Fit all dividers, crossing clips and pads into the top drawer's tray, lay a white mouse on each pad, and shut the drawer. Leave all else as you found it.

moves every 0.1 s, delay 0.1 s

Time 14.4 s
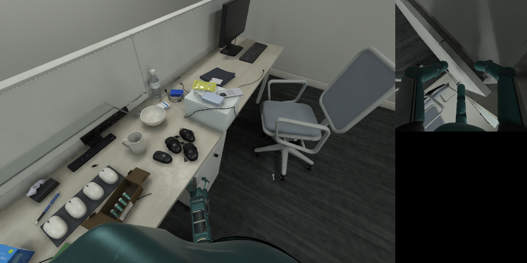C549 R499728350493549587477415547060t500461653i533519652m467519653e505648252 E541549

R506507510499500500500
R506507508
R507505505
R509503503
R511501500
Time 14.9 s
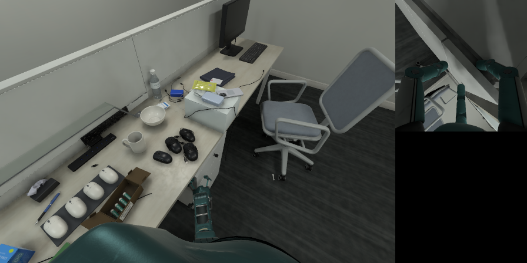C549 R503731354492550586477415547063t500461653i538522652m467519653e506647261 E541549

R514500497i493496500
R518500494i490494500
R525499489i487492499
R534499482i481489498
R542499477i478487497
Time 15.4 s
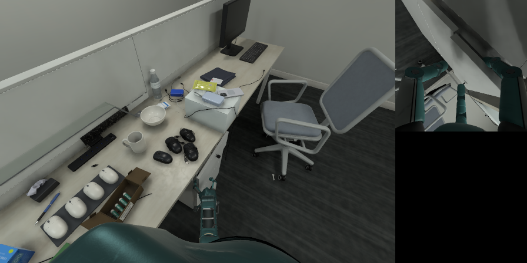C549 R514731349492550586477415547067t500461653i542524654m467519653e509648254 E541549

R545501473i481489496
R546501472i484491496
R546500472i487492496
R546500473i489494496
R546500473i492495497
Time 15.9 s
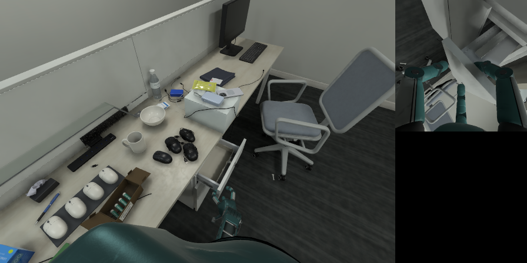C549 R535731336492550586477415547057t500461653i530517652m467519653e511649247 E541549

R546500473i494496497
R546500473i495497498
R545500474i496498498
R540500476i496498499
R535500479i497498499
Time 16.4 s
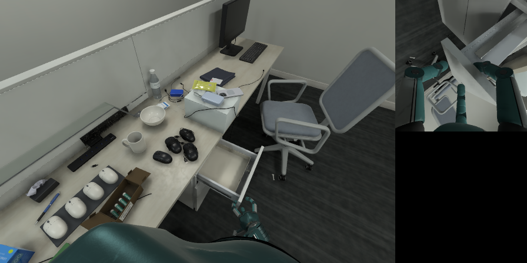C549 R559731322492550586478415547057t500461653i529517651m467519653e517648247 E541549

R529500482i498499499
R524500486i498499499
R518500489i499499499
R514500492
R510500494i499499500
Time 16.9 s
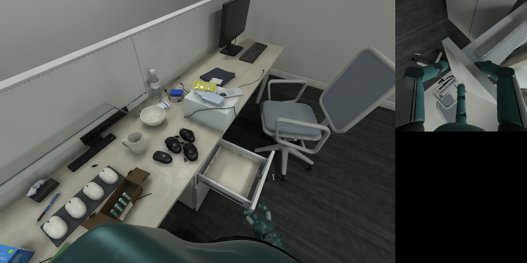C549 R572731314493550586478415547059t500461653i531518652m467519653e525647249 E541549

R507500496
Ri498499500
R501500499
hold
hold
R498498499
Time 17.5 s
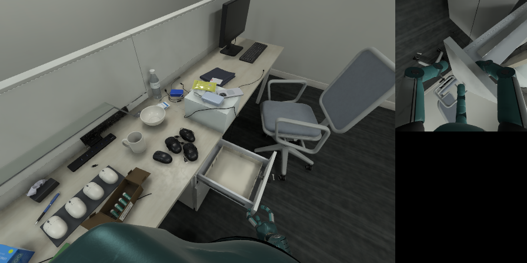C549 R574731312493550586478415548060t500461653i534519653m467519653e528646249 E541549

R495496498
R490491492
R486486486501500500500i498499499
R484482481i501500500
R486478479501501500500t500504500i498499501m503498500
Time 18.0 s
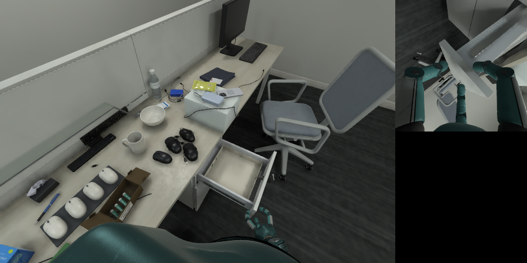C549 R570727308493550586477415547058t500461653i531518652m467519653e520648245 E541549

R492470481502502501500t500509500i494496501m508496500
R498462486504503501500t500513500i490494501m511494500
R499454495502501501500t500513500i489494500m511494500
R497451503500498500500t500512500i489494500m511494500
R497458506499497500500t500505498i493496497m506496497
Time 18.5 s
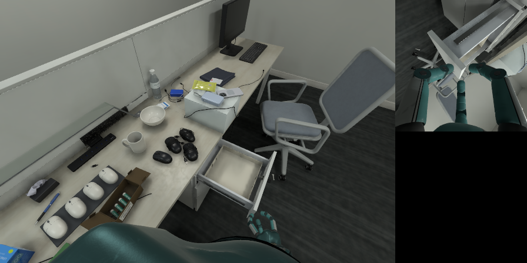C549 R567707301496548588479414546033t500476653i521512653m478513653e505649239 E541549

R497470506499497500500t500514494i482490491m518490491
R498484504499498500500t500501499i498499499m501499499
Rt500509497i490494496m510494496
R500499500t500495503i506504504m494504504
Rt500501500i498499500m502499500
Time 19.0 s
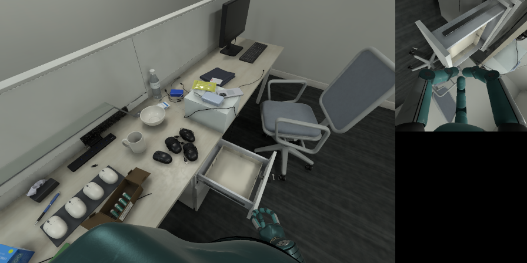C549 R566696303493550586478415547006t500487650i509505649m490506649e504649238 E541549

Rt500495503i507504504m494503504
B496500507
B489500521
R499500500 B481499536
B474499549
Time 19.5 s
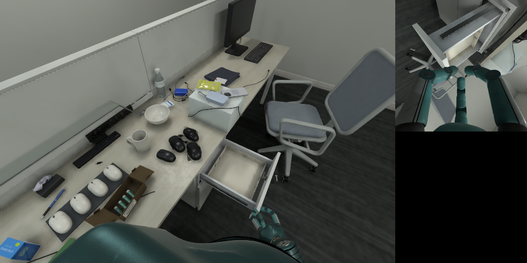C549 R565696302493550586478415547018t500482652i515509652m485509652e504649238 E541549

R498499500 B468498559
B464498568
B462497572
B461497573
B462497570
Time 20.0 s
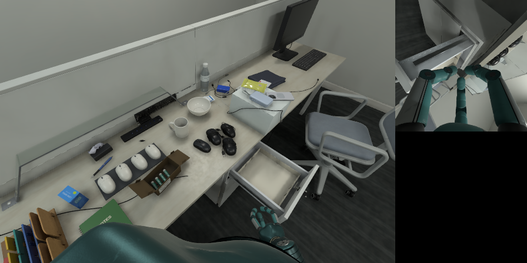C549 R566696303493550586478415547019t500482653i515509653m485509652e506649239 E541549

B464498565
B468498557
B475499547
R501500500 B482499534
B489499520
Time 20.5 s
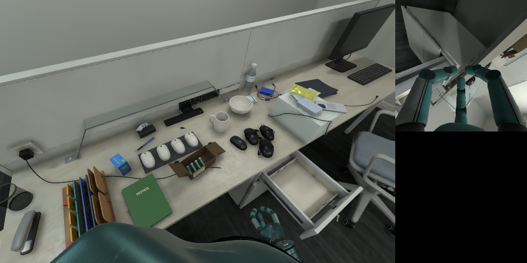C549 R566696303493550587477415547019t500482653i515509653m485509652e506649239 E541549

hold
R501501500
hold
hold
hold
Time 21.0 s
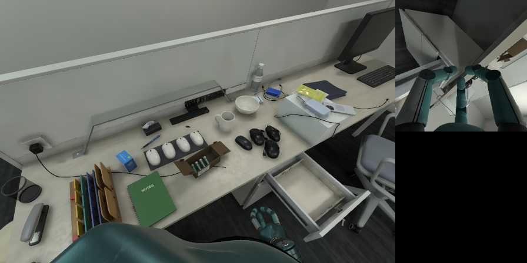C549 R566696303493550586478415547019t500482653i515509653m485509652e504649238 E541549

R493490504499494497500
R486478509498486493500
R479465512497478489500
R473455514497473486500
R468450513497471484500
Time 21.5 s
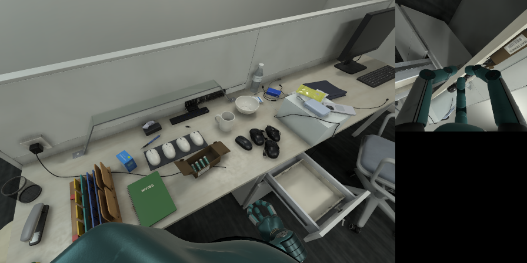C549 R558685307479555581456421542019t500482653i515509653m485509652e504649238 E541549

R466449511497471483500
R465451510498471482500
R462454511500470483500
R458461513501469484500
R453468515502469486500
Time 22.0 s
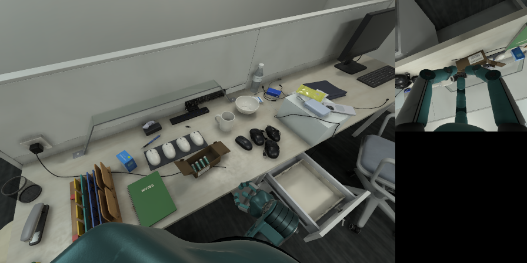C549 R539659312460568562418443510019t500482653i515509653m485509652e508649241 E541549

R448477518502468489500
R444484520503468492500
R440491519502468495500
R436496518501468497500
R434500516500469499500
